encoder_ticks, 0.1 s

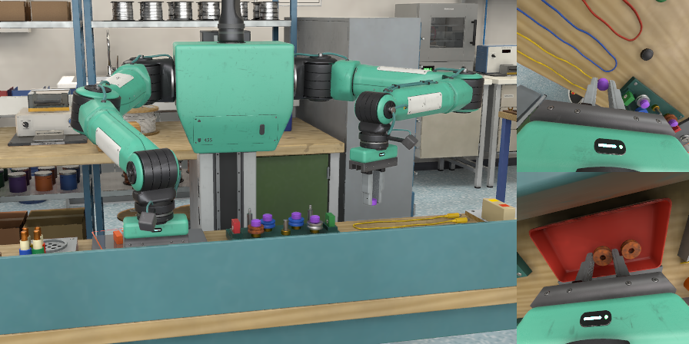R joints 87 17 -99 39 -84 81 -160, 810 -225 29, 0 0 -100, 4 -100 0, 35. L joints 86 56 -89 114 87 -89 87, 531 266 88, 0 0 -100, 49 -87 0, 21. Torso joints 642. Base. Camera 1965 -222 500, -96 15 -23, 15 99 0
3035,2238,917,2494,1094,2965,227,35,3026,2680,1040,3342,3034,1035,3042,21,642,0,0,2048

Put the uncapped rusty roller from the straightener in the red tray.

3027,2236,916,2490,1092,2957,226,0,3026,2680,1040,3342,3034,1035,3042,0,642,0,0,2048
